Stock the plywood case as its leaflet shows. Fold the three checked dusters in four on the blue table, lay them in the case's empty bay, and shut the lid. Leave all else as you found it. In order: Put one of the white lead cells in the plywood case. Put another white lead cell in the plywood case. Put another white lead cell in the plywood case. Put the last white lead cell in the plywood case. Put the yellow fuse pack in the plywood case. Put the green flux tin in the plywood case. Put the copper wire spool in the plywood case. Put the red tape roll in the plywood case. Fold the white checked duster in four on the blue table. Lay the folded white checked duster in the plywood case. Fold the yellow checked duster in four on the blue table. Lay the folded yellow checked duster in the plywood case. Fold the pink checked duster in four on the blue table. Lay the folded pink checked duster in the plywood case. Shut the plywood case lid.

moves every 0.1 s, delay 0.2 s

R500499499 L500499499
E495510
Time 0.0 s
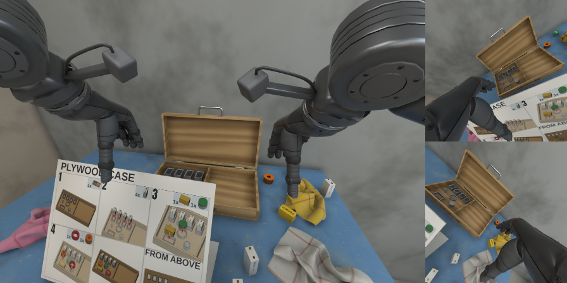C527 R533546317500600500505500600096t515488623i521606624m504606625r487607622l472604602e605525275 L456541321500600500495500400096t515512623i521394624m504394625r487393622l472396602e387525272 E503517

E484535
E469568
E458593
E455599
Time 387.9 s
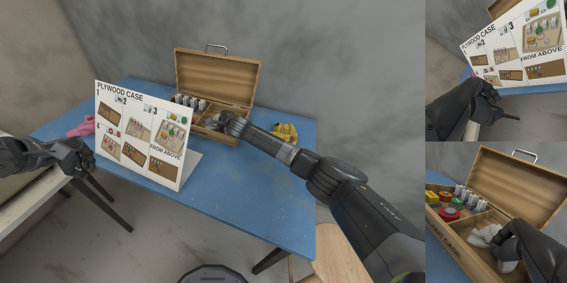C546 R509628401476591533506468594000t514536626i522551626m505551627r490543556l478542551e573586303 L415593316501600500509500400017t515469624i521437625m504437625r487437622l472435609e363549233 E500542

R501498499i500509500m500510500
Rt500495500m500506500r500500502l500499502
Ri500501500m500501500r500500501l500500501
Rr500500501l500500501
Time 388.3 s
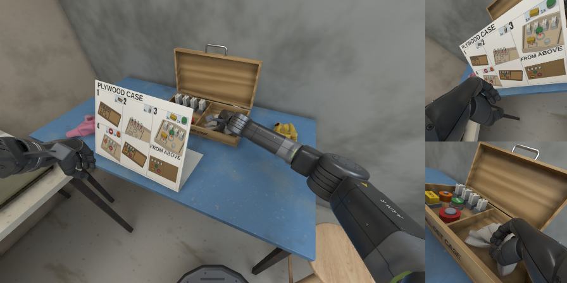C546 R509628401475592530507471595013t515533624i524561626m507561625r490540565l479539558e573584304 L415593316501600500509500400017t515469624i521437625m504437625r487437622l472435609e363549233 E500542

hold
R500498498499500501500
R499496495497500502500
R498494493496500502500
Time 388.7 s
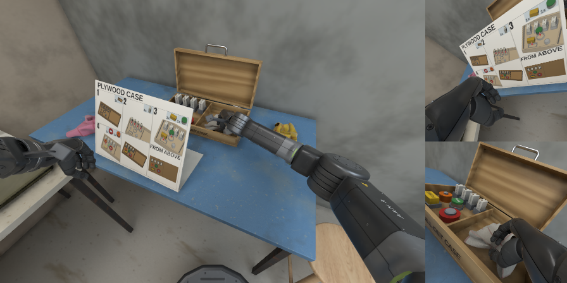C546 R509628401475592530507471595015t515532624i524562626m507562625r490540566l479539560e573584304 L415593316501600500509500400017t515469624i521437625m504437625r487437622l472435609e363549233 E500542

R498492492495500502500
R499490492
R499487492498500501500
R501485492
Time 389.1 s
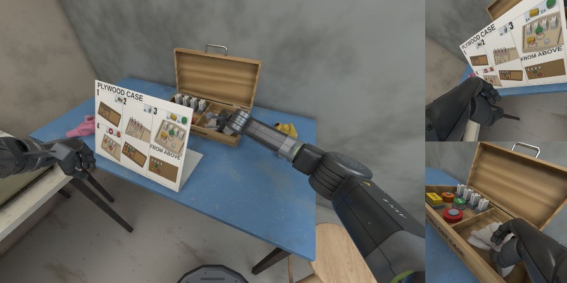C546 R508626398472593524508477597015t515532624i524562626m507562625r490540566l479539560e574583304 L415593316501600500509500400017t515469624i521437625m504437625r487437622l472435609e363549233 E500542

R504481493
R509478492501500500500
R514475492502500499500
R519473490504500498500
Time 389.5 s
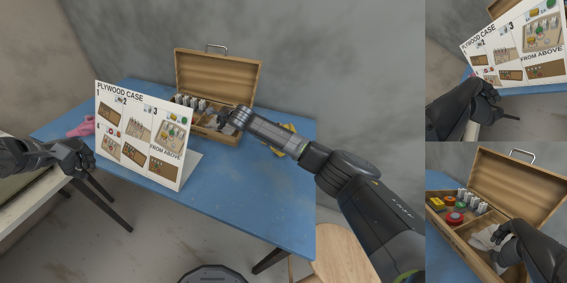C546 R509620395472593524508477597015t515532624i524562626m507562625r490540566l479539560e577581304 L415593316501600500509500400017t515469624i521437625m504437625r487437622l472435609e363549233 E500542

R523472490504499498500e527488495
R526474487504500498500
R528477485504501497500
R529484481503502496500
